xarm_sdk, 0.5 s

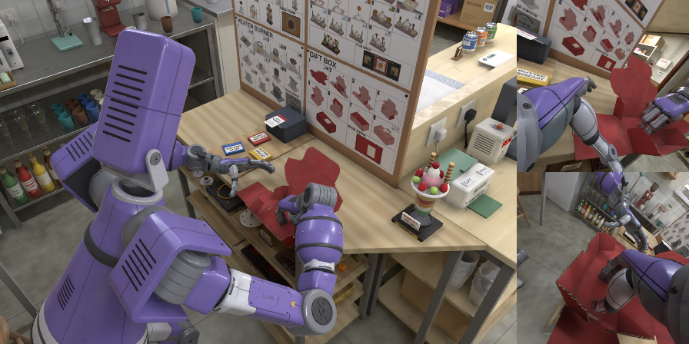R 467 -36 866, 0 0 -100, 1 100 0, 43, tips 15 17 124, 24 76 126, 6 75 125, -10 40 66. L 482 157 894, 3 -90 -44, -99 2 -11, 96, tips 16 36 107, 21 -129 107, 4 -130 108, -13 -131 104. Base. Camera -54 -660 1800, 42 62 -66, 80 -60 -6
right.set_servo_cartesian([467.0, -35.7, 866.5, 179.7, 0.1, 179.3])
right.set_gripper_position(380)
right.move_thumb(14.8, 17.5, 124.2)
right.move_index(23.7, 75.9, 125.6)
right.move_middle(6.2, 75.0, 125.4)
right.move_ring(-9.9, 40.3, 66.2)
left.set_servo_cartesian([481.8, 156.7, 893.9, -166.1, -63.3, -103.8])
left.set_gripper_position(850)
left.move_thumb(16.0, 36.1, 106.6)
left.move_index(21.0, -129.4, 106.7)
left.move_middle(4.2, -130.5, 108.1)
left.move_ring(-12.8, -130.8, 104.2)
base.move(0.0, 0.0, 0.0)

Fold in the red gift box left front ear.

right.set_servo_cartesian([466.7, -38.2, 858.6, 180.2, -0.2, 179.0])
right.set_gripper_position(357)
right.move_thumb(16.8, 17.6, 124.4)
right.move_index(22.7, 71.9, 125.6)
right.move_middle(6.2, 76.0, 125.4)
right.move_ring(-9.9, 40.3, 66.9)
left.set_servo_cartesian([480.9, 105.0, 874.6, -166.2, -63.3, -103.2])
left.move_thumb(15.0, 36.1, 105.6)
left.move_index(21.0, -129.7, 107.5)
left.move_middle(4.3, -130.7, 108.0)
left.move_ring(-12.8, -131.1, 104.1)
